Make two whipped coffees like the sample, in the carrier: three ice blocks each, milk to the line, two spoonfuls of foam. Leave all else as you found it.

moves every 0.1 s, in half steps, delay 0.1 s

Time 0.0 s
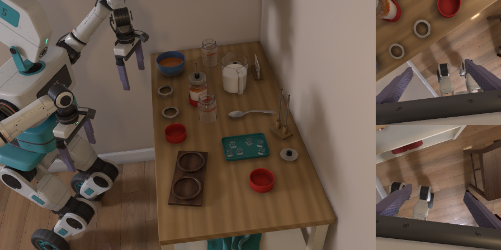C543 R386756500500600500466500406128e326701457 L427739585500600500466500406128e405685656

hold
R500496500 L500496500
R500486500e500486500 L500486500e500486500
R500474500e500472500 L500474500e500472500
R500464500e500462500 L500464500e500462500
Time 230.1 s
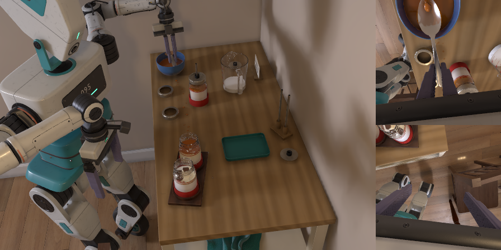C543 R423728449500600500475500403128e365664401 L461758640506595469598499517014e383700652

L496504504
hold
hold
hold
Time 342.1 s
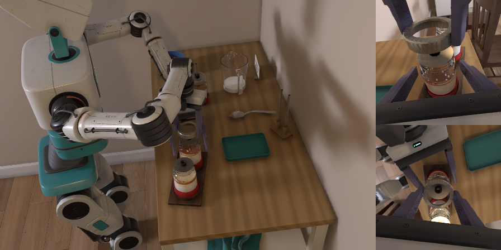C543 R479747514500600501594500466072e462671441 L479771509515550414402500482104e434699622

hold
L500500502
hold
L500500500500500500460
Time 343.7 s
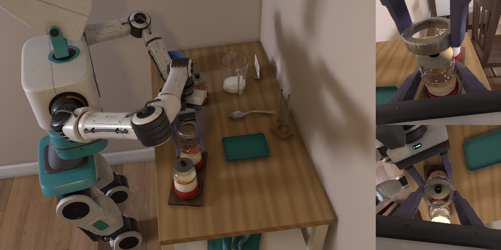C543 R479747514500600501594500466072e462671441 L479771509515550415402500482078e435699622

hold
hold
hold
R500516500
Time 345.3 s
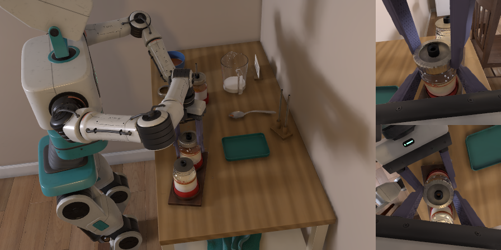C543 R479757514500600500591500459072e464676441 L479771509515550415402500482078e435699622

R500504500500580500500
R500504500500592500500
R500504500500594500500
R500504500500594500500
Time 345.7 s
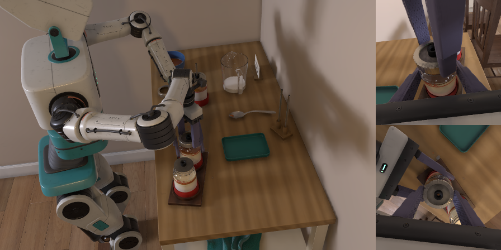C543 R479757514500600500552500415072e464675441 L479771509515550415402500482078e435699622

R500504500500594500500
R500502500500594500500
R500502500500594500500
R500504500500594500500
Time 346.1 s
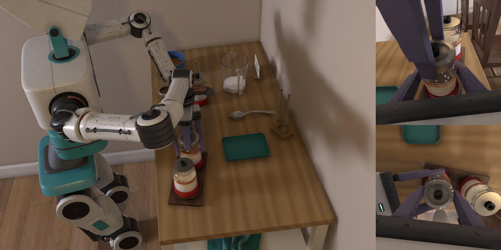C543 R479758514500600500484500401072e464675441 L479771509515550415402500482078e435699622

R500504500500594500500
R500502500500594500500
R500502500500594500500
R500502500500594500500
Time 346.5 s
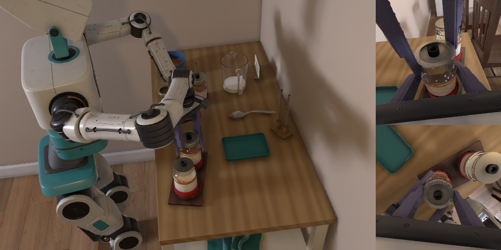C543 R479758513500600500423500436072e464674442 L479771509515550415402500482078e435699622

R500502500500594500500
R500502500500594500500
R500504500500594500500
R500504500500594500500
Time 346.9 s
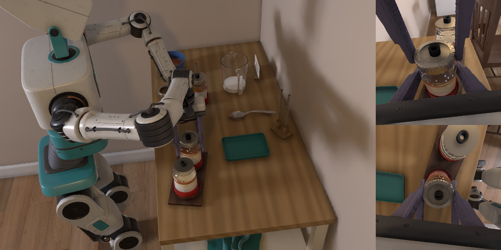C543 R479758513500600500400500502072e464674442 L479771509515550415402500482078e435699622

R500504500500594500500
R500502500500592500500
R500502500500592500500
R500502500500594500500
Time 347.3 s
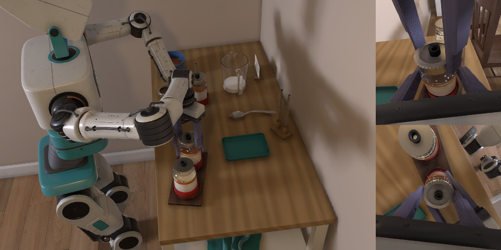C543 R479758513500600500426500567072e464673442 L479771509515550415402500482078e435699622

R502504500500594500500
R502504500500590500500
R502502500500576500500
R502502500500558500500
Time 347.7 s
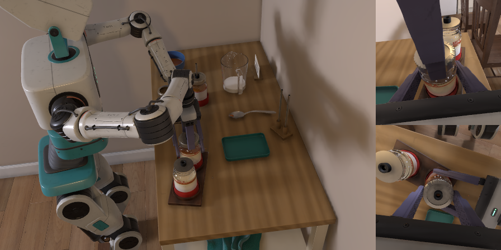C543 R479758513500600500485500599072e464672442 L479771509515550415402500482078e435699621

R500502500500542500500
R500504500500530500500
R502504500500526500500
R502504500500526500500
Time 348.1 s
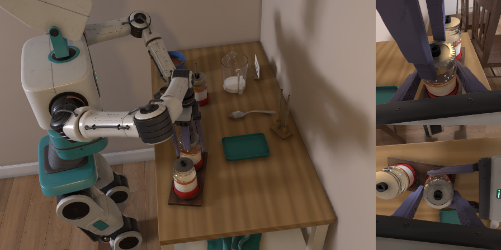C543 R479758514500600500515500599072e464672443 L479771509515550415402500482078e435699622

R502504500500526500500
R502504500500526500500
R502504500500526500500
R502504500500526500500
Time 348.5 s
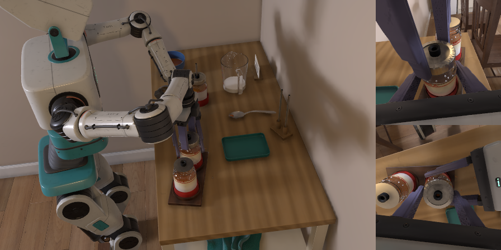C543 R479758514500600500535500594072e463671443 L479771509515550415402500482078e435699621

R502504500500526500500
R502504500500528500500
R500500500500496500500 L500500500500500500500
hold
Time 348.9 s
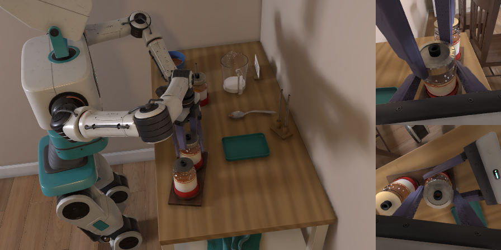C543 R479758514500600500547500588072e463671443 L479771509513550414401500485078e435699621

hold
hold
hold
R500500500500494500500
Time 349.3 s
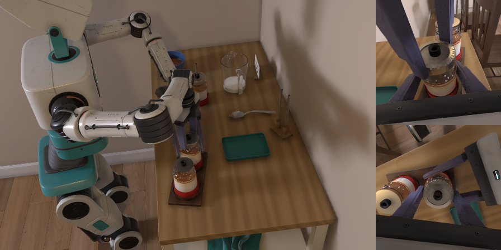C543 R479758513500600500544500590072e463671443 L479771509515550414402500482078e435699621

R500500500500496500521 L500500500500502500526
hold
hold
hold
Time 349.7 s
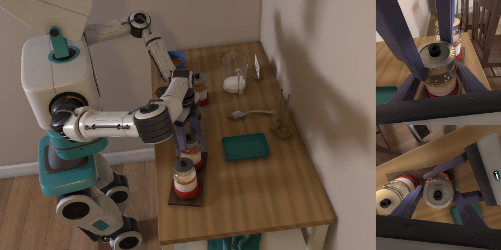C543 R479758513500600500543500590088e463671443 L479771509515550415402500482078e435699621

hold
hold
hold
hold
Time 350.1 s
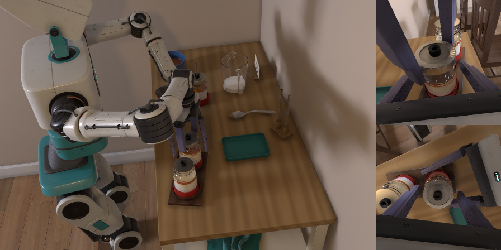C543 R479758513500600500542500591093e463671443 L479771509515550414401500483104e435699621

hold
hold
R500482500 L498492516
R500462500500496500500 L494480535
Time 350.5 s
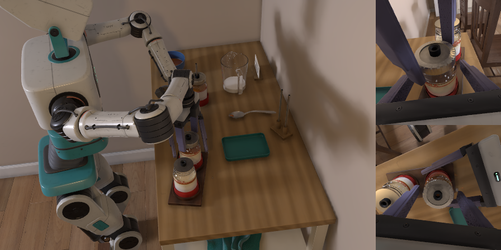C543 R479758513500600500542500591093e463671443 L479771509514550414401500483104e435699621

R500446496500482500500 L490464559
R497442492500466500500 L486452576500498500500
R495454486500448500500 L489438566
R494470481500432500500e488498483 L492428541
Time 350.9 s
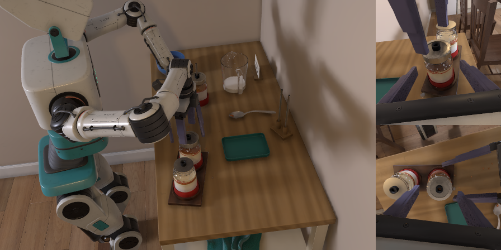C543 R478746512500600500524500597093e461668440 L477762523516550415402500482104e429692632

R496478478500424500500e488500479 L496418521
R494482479500422500500e488502479 L499410508
R492482479500424500500e490508481 L500402502
R494480481500424500500e490508481 L500402498
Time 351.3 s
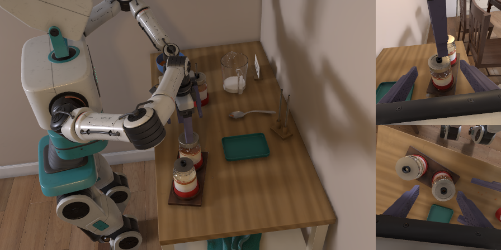C543 R477741508500600500467500595093e458668436 L476743528516550415402500482104e424677637

R494482481500424500500 L500424498
R494482481498424500500 L498450498
R494482481498424500500 L500476500500500500500
R494482481500424500500
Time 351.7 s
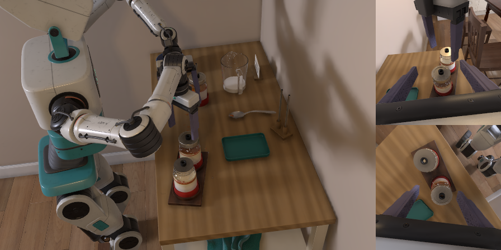C543 R476737503500600500421500561093e456670431 L476728527516550415402500482104e419665636

R494482479500424500500
R494482481500428500500e488502485
R495486486500444500500
R497490490498462500500
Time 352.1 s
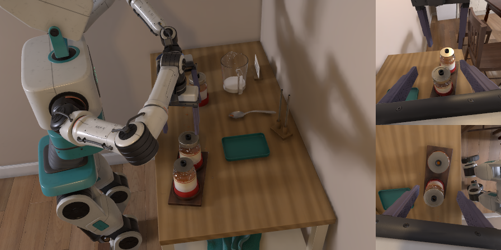C543 R474733499501600501401500510093e454672427 L476728527516550415402500482104e419664635

R500496496498482500500 L500500500
hold
R500500500500500500500
hold
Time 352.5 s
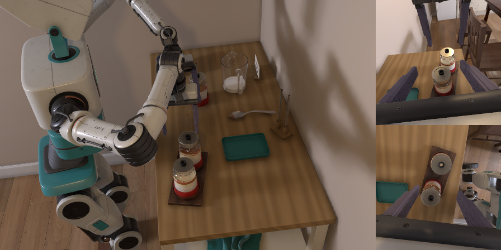C543 R474732498501600500400501498093e453672426 L476728527516550415402500482104e419664635

hold
hold
B500500504
B500500512
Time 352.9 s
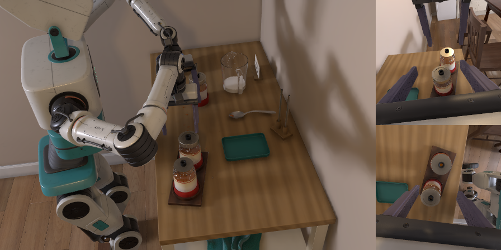C543 R474732498501600500400501498093e453672426 L476728527516550415402500482104e419664635

B500500520
B500500527
L500500502 B500500534
R500500502 B500500541
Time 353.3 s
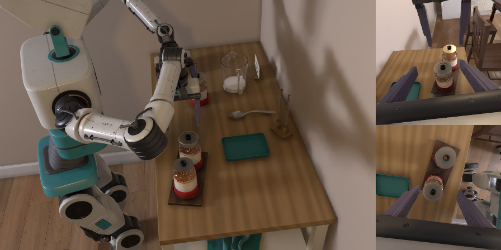C543 R476732506500600500400500491093e459672431 L476728535521550416403500475104e413664638

B500500547
B500500553
B500500559
B500500564
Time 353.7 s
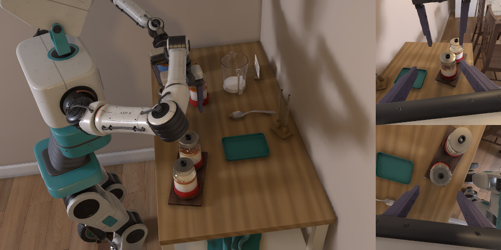C543 R478732523500600500403500476093e472672446 L474728551534550420408500461104e397664644

B500500568
B500500572
R500500502 B500500576
R500500502500498500500 L498500502 B500500578
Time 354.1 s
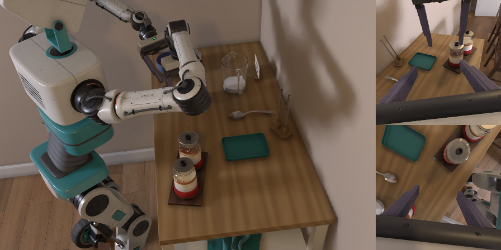C543 R477732546500600500410500455093e487672469 L467728574550550430419500442104e373664647

B500500580
L500500500 B500500581
B500500581
B500500581
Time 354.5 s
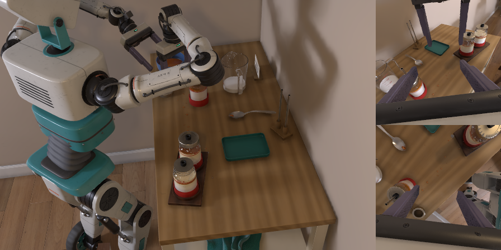C543 R470732573500600500425500434093e499672501 L453728597566550444436500424104e343664645

B500500580
B500500579
B500500576
B500500573
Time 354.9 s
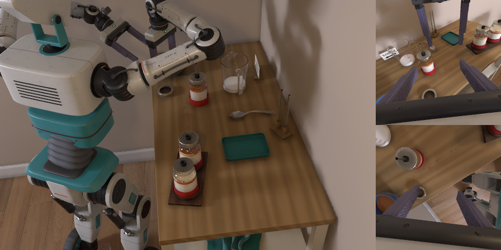C543 R456732597500600500443500418093e502672534 L434728616578550462456500410104e316664635

B500500569
B500500564
B500500559
B500500554
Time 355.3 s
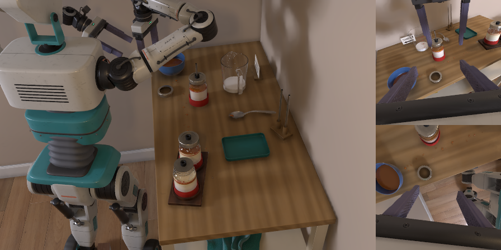C543 R440732614500600500462500408093e498672562 L414728627584550479476500403104e294664621

R502500498 B500500548
L502500500 B500500542
B500500535
B500500528
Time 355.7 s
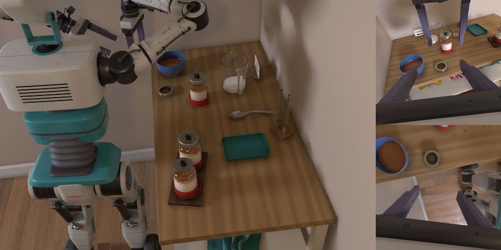C543 R428732623500600500475500403093e492672581 L400728633586550491490500400104e281664609

B500500520
R500500500500502500500 L502500498 B500500513
R502500500
B508500501
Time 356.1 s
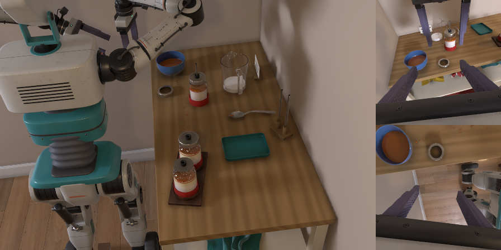C543 R422732626500600500480500402093e488672590 L394728634587550496496500400104e276664603

B523500499
B538500500
B548500500
B550500500
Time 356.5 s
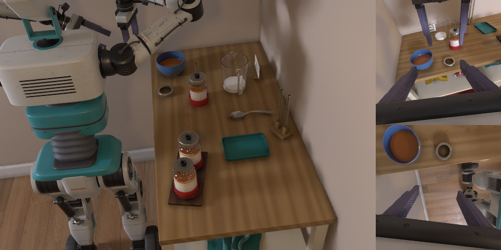C543 R422732637500600501480501402093e487672598 L394728646587550496496500400104e276664612

B544500500
B532500500
B516500500
B503500494
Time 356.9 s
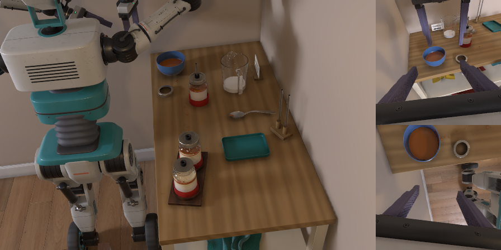C543 R421732656500600500480500402093e486672618 L393728664587550496495500400104e275664631

B498500480
L502498498 B498500463
R504502500 B499500449
L504502502 B500500440
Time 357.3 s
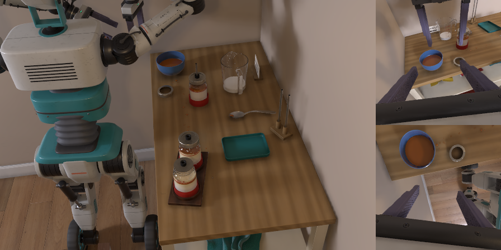C543 R428732650500600500472500404093e489672611 L401728661586550489487500401104e279664637

B501500436
B501500437
B500500443
B500500454
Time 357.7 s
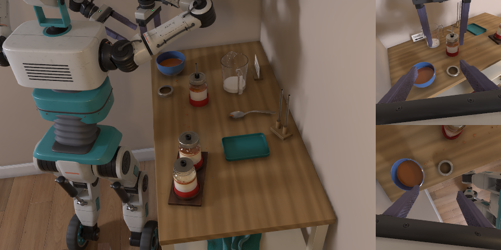C543 R445732636500600500454500411093e498673586 L421728652582550473469500405104e296664652

B500500470
R498500502 B500500487
R496500504 L496500502
hold
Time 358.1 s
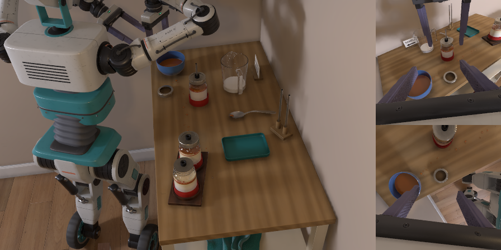C543 R451732630500600500447500415093e500673573 L428728648580550467461500408104e306664659

R500500500
hold
hold
hold
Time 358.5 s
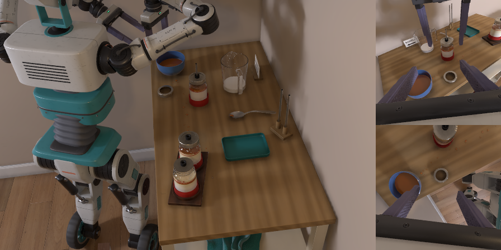C543 R451732630500600500448500415093e499673574 L427728648580550467462500408104e305664659

hold
hold
hold
hold
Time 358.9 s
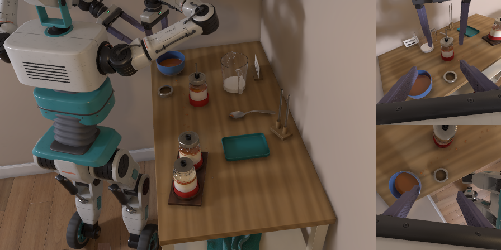C543 R451732630500600500448500415093e499673574 L427728648580550467462500408104e305664659

R500502500500498500500
R500510500500486500500
R500522498500472500500
R500538498500450500500
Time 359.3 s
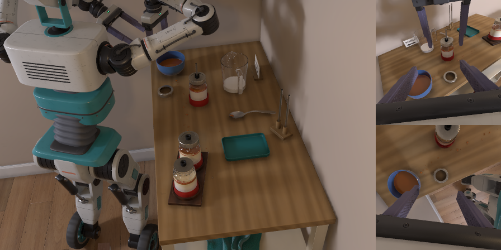C543 R451734630500600500454500411093e500673574 L427728648580550467462500408104e305664659

R500552496500432500500
R499558494500424500500
R500558496500422500500e506520497
R500558496500422500500
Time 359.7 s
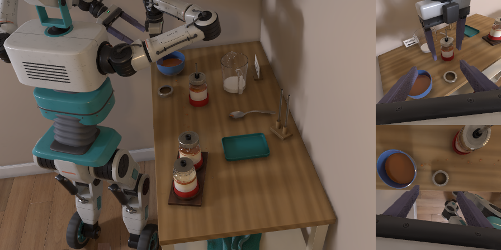C543 R450745629500600500504500400093e501679574 L427728648580550467462500408104e305664659

R500556496500422500500
R499558494500422500500
R499558494500424500500
R501558494500424500500
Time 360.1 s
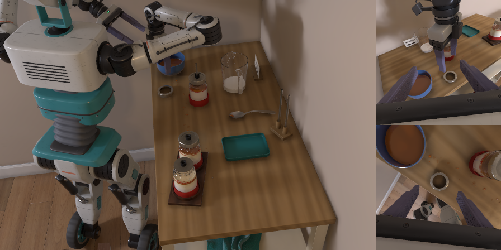C543 R450758628500600500560500420093e502684574 L427728648580550467462500408104e306664659

R500558496500422500500e502516502
R500556496500422500500e502514502
R500552496500426500500e502516502
R500542496500444500500
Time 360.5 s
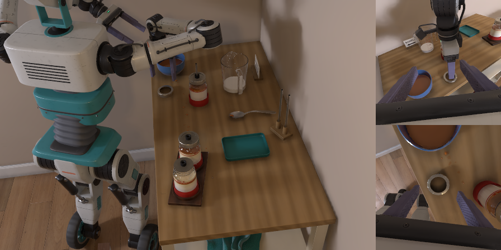C543 R450771627500600500594500467093e502689575 L427728648580550467462500408104e306664659

R500528498500462500500
R500514498500480500500
hold
hold
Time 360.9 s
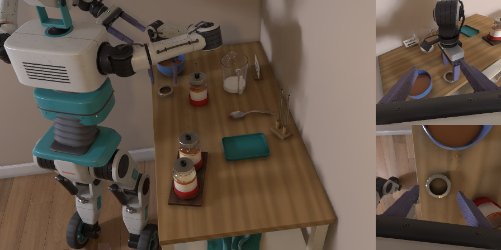C543 R450776627500600500600500491093e502691575 L427728648580550467462500408104e305664659

hold
hold
R500512502
R500526502
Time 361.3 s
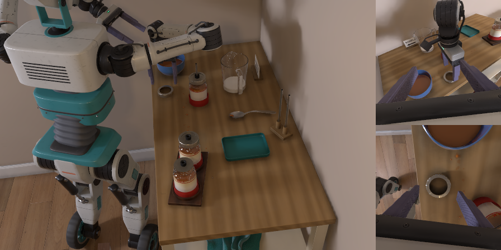C543 R450776627500600500600500491093e502691575 L427728648580550467462500408104e305664659

R500546502
R500560502502502500500
R500552502
R500534500
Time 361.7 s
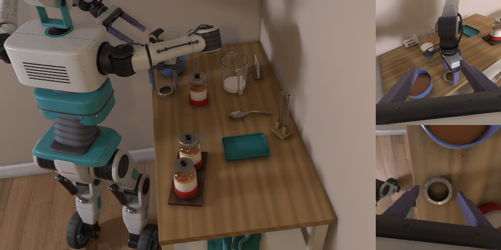C543 R450787627500600500600500490093e502695577 L427728648580550467462500408104e305664659

R500516500
hold
hold
hold
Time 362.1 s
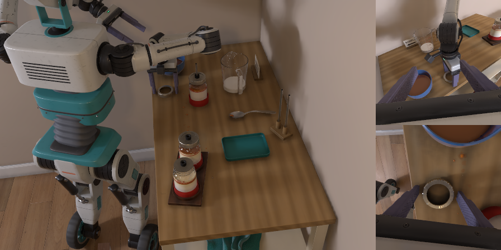C543 R450790627500600500600500490093e501697578 L427728648580550467462500408104e305664659

R500500500500500500460
R500500500500500500460
R500500500500500500460
hold
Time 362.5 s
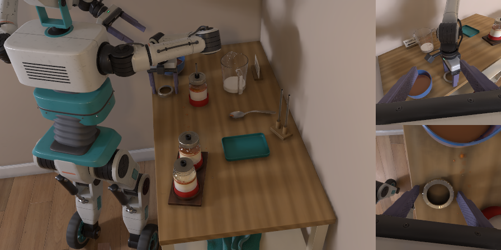C543 R450790627500600501600500490093e501697578 L427728648580550467462500408104e305664659

hold
R500500500500500500460
R500500500500500500490
R500500500500500500490
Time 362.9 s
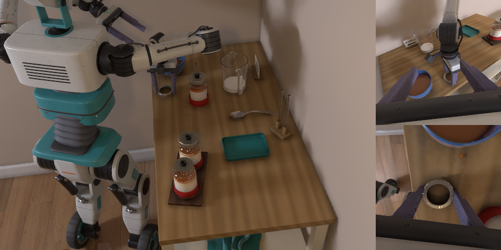C543 R450790627500600501600500490071e502697578 L427728648580550467462500408104e305664659

R500500500500500500490
hold
hold
hold
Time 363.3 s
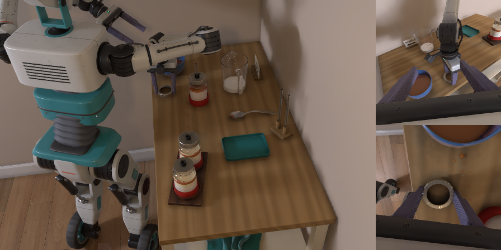C543 R450790627500600501600500490071e501697578 L427728648580550467462500408104e305664659

hold
hold
R500482500 L494490484
R498462502498498500500 L491478467
